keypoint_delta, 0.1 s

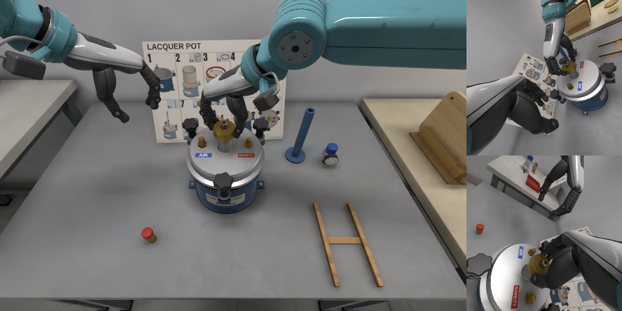R -18 297 324, 0 100 0, -87 0 50, 38, tips 15 20 124, 21 73 125, 4 72 125. L -177 246 322, 0 100 0, -70 0 -72, 42, tips 15 -18 125, 21 -75 125, 4 -75 125. Base. Head 0 50. Camera 1279, 0 77 64, 100 0 0

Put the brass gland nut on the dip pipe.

R500505500487500507513500493t501521496i500486497m500494498 L500500500t500500500i500499500m500500500 B500500500
